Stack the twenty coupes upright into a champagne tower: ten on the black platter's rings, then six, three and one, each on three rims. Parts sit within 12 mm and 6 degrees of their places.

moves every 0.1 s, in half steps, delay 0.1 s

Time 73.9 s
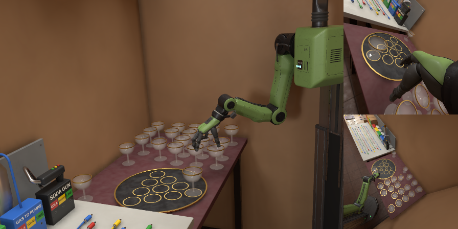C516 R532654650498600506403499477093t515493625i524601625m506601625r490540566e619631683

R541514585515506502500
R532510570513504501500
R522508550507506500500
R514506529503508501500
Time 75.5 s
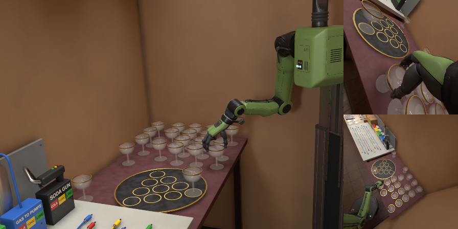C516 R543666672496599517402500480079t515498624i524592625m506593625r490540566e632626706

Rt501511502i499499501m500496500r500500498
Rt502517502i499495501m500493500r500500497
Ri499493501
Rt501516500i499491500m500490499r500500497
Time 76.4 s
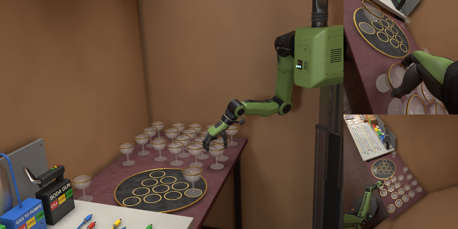C516 R543666672497599517402500481077t515501625i524592625m506593625r490540560e632626706

R479446485r500501498
R460446473
R439452456500496500500
R426460442500490500500r500501499
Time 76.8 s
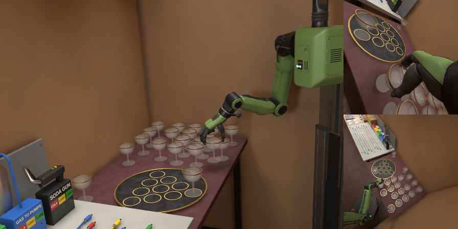C516 R538655669497598517401500483077t515501625i524592625m506593625r490542557e624627702

R422462436500484500500
R423462433500482500500
R428462430500480500500
R431462428500480500500
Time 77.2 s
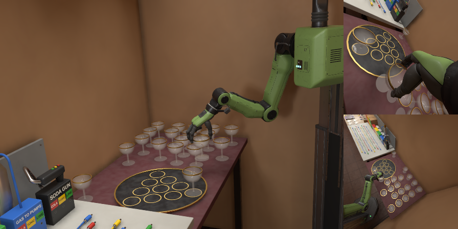C516 R522647656496598517404500474077t515501625i524592625m506593625r490543556e607628685

R435462423500478500500
R438462421498478501500
R442462418498478501500
R444464417498478501500
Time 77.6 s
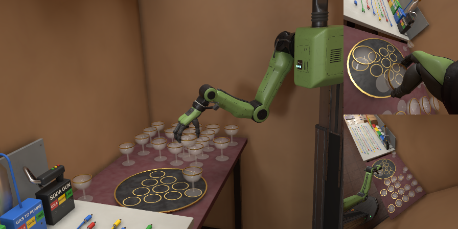C516 R507639640494598516409501459077t515501625i524592625m506593625r490543556e592622669

R448466413499476503500
R451470410499476503500
R457482409500478500500
R463500415500482500500
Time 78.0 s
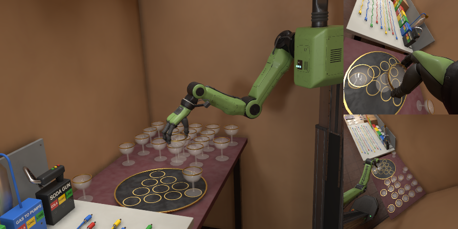C516 R495632621490598515418500443077t515501625i524592625m506593625r490543556e581612655

R473526430498486501500
R481552448498490501500t499516501m501491500
R491578470
R497592488
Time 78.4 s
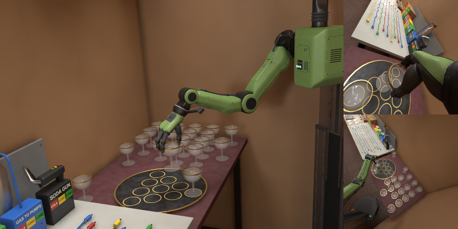C516 R489637606489598514425501434077t515501625i524592625m506593625r490543556e575604646

R501592497
R502576499
R501552502
R501532502
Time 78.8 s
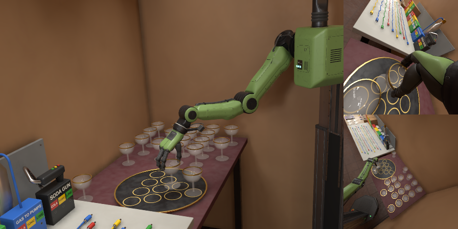C516 R488655604489598513425500434077t515501625i524592625m506593625r490543556e576605646

hold
R500502500
hold
hold
